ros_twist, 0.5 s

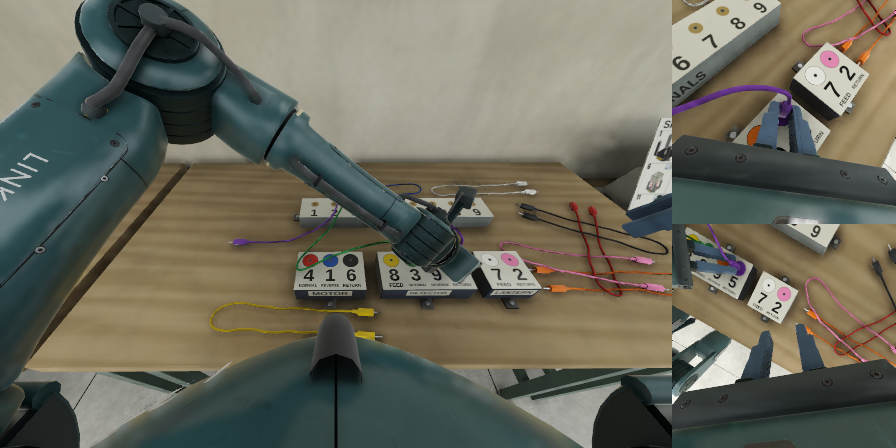R 325 -415 214, 26 24 -93, 67 -74 0, 30. L 378 -234 67, 38 -61 -69, -86 -51 -3, 14. Base. Head 0 46. Camera 109 0 429, 70 0 -72, 0 -100 0

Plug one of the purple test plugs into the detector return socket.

right_twist: {linear: {x: 0.000, y: 0.000, z: 0.000}, angular: {x: 0.00, y: 0.00, z: 0.00}}
right_gripper: {position: 0.030}
left_twist: {linear: {x: 0.000, y: 0.000, z: -0.024}, angular: {x: 0.00, y: 0.00, z: 0.00}}
left_gripper: {position: 0.000}
cmd_vel: {linear: {x: 0.000, y: 0.000}, angular: {z: 0.000}}
head: {pan: 0.00, tilt: 0.00}
